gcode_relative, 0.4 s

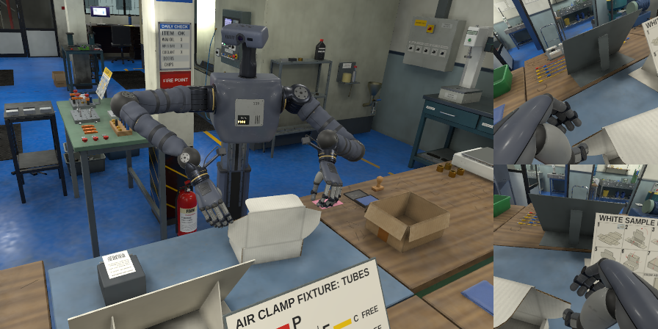R 592 -176 211, 3 50 -86, 100 -1 3, 29, tips 15 25 124, 21 69 125, 4 69 125, -13 70 122, -27 72 109. L 563 141 231, 8 -35 -93, -99 -16 -3, 28, tips 15 -27 124, 21 -69 125, 4 -70 125, -13 -71 121, -27 -73 109. Base. Camera 1582 -394 851, -88 24 -41, 23 97 6

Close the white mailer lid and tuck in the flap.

T1 G91 G1 X0.0 Y0.0 Z0.0 A0.0 B0.0 C0.0 S29.1
T2 G91 G1 X-1.3 Y26.1 Z-18.3 A-7.5 B-1.3 C1.8 S30.1
T2 M100 (thumb) 0.0 3.3 1.1
T2 M100 (middle) -0.4 1.6 0.3
